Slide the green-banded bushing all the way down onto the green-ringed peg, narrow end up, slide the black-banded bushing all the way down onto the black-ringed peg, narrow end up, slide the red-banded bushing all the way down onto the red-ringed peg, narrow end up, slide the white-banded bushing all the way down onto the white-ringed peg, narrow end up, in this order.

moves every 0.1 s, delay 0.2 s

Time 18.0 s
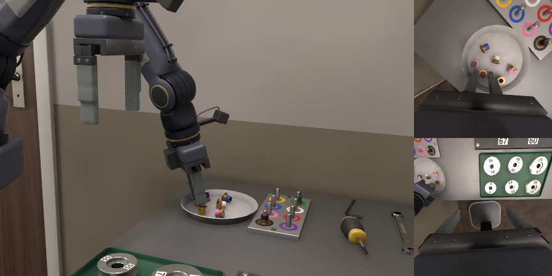C513 R468524392500600500473500404110e401442358 L498577450524597509535500406014e442455456

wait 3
L499494500
L499489500
L499486499
L501486499
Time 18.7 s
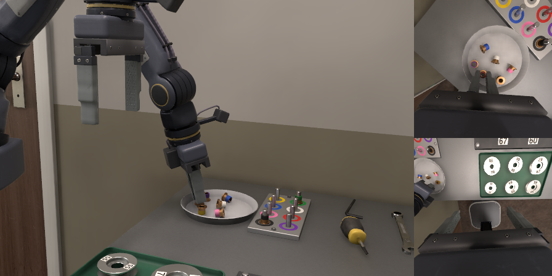C513 R468524392500600500473500404110e401442358 L498575450524597509535500406013e441454457

L511484495500501500500
L524483491500503500500
L538487487500504500500
L547491483500505499500
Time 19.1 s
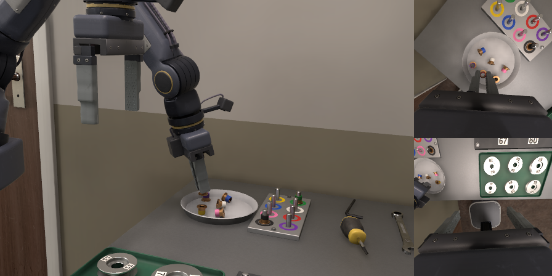C513 R468524392500600500473500404110e401442358 L503569448524597509533500406013e441453459

L552494481500506499500
L552496481500506499500
L551499481500506499500
L550501481500506499500
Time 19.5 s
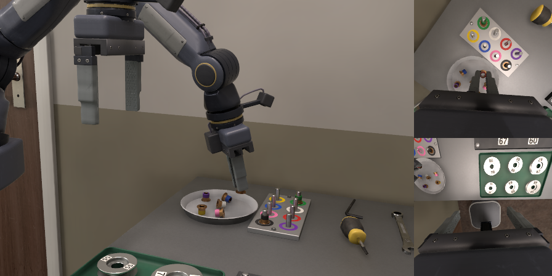C513 R468524392500600500473500404110e401442358 L524567440524597507526500403013e449464458

L541503485500505499500
L529504490499504499500
L515503494
L505500498
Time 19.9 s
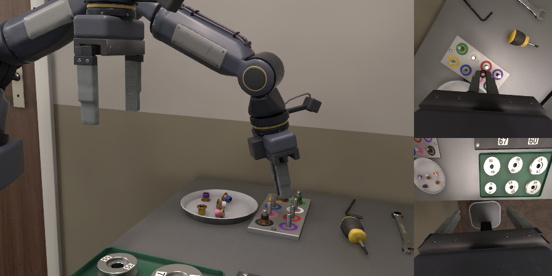C513 R468524392500600500473500404110e401442358 L541568434525597505518500402013e458480455

hold
hold
hold
L499500500
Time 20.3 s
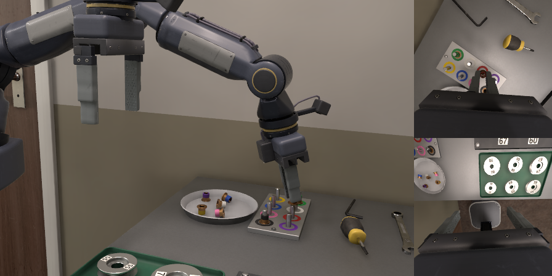C513 R468524392500600500473500404110e401442358 L543568433526597504518500402013e458482455

L499501500501500501500
L499503500
L499504500
L499505500
L498505500
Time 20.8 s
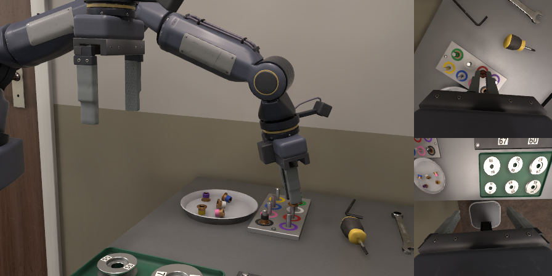C513 R468524392500600500473500404110e401442358 L543570433525597505518501402013e459484454

L498507500
L499508500
L499504500
L499504500
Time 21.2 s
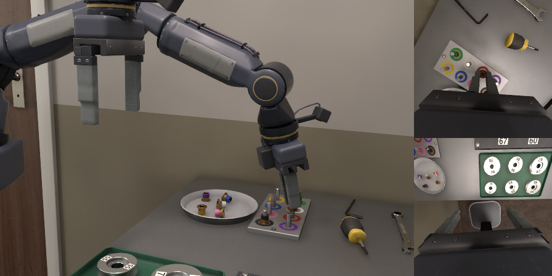C513 R468524392500600500473500404110e401442358 L543572434524597505518501402013e459485454

L499504500
L499505500
L499505500
L499505500
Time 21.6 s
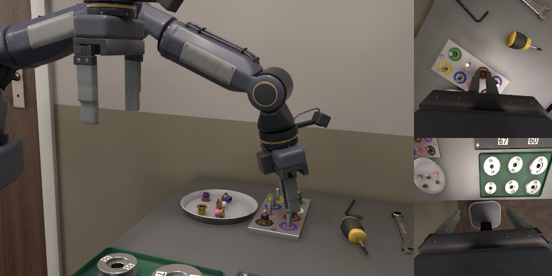C513 R468524392500600500473500404110e401442358 L543574434525597505518501402013e459486454

hold
hold
L499500500500500500513
hold
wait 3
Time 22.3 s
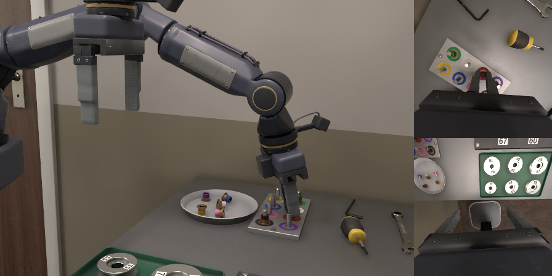C513 R468524392500600500473500404110e401442358 L543576434525597505518501402013e460487454

hold
hold
hold
L499487500500500500493
L497477501
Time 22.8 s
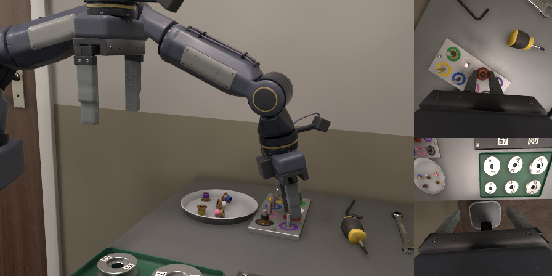C513 R468524392500600500473500404110e401442358 L543576434525597505518501402026e460487454

L488477504499500505500
L477487509498500511500
L469494513497501515500
L464497515496501517500
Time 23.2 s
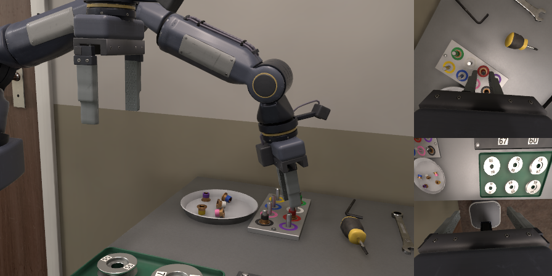C513 R468524392500600500473500404110e401442358 L540569435520598504518501402021e458482456

L462499516497501518500
L462501515497500519500
L463504515497500518500
L465506514497501517500
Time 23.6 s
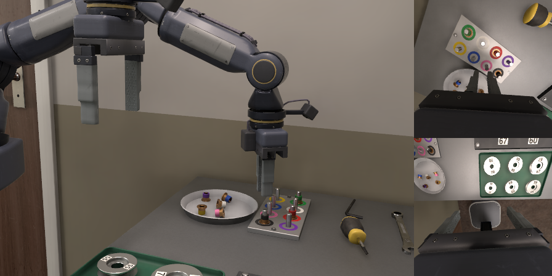C513 R468524392500600500473500404110e401442358 L526568441497600500516500401019e458479463

L471508512498501514500
L480510508499500510500
L489507504499500506500
hold
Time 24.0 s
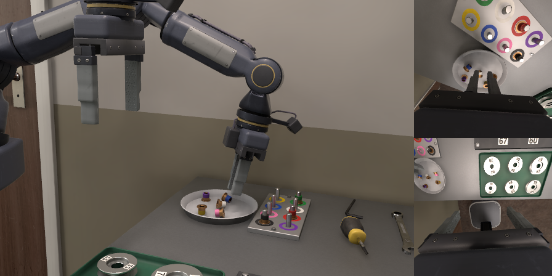C513 R468524392500600500473500404110e401442358 L513571446475597496516500401019e459481468

hold
hold
L498505499
L498511500
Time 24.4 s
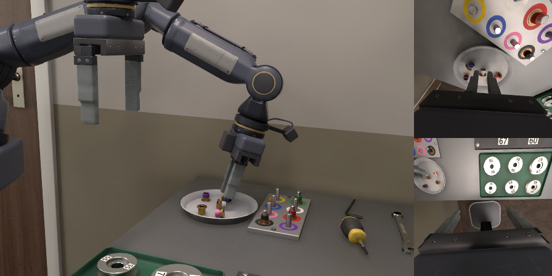C513 R468524392500600500473500404110e401442358 L512573447472596495516500401019e460482468

L498514500
L499512500
L499507500500500499500
hold
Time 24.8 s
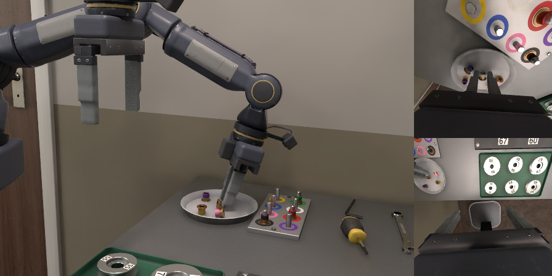C513 R468524392500600500473500404110e401442358 L511578447472596495516500401019e461485468

hold
L499499500500500500496
hold
hold
L499499499500500500496
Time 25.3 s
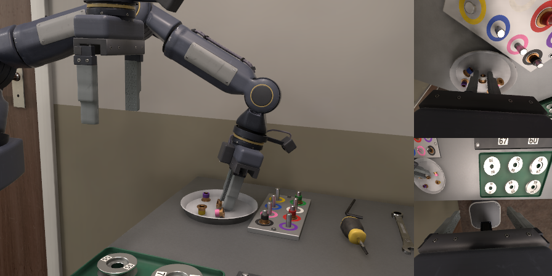C513 R468524392500600500473500404110e401442358 L512578447472596495516500401019e461485468

hold
L499499500500500500496
hold
hold
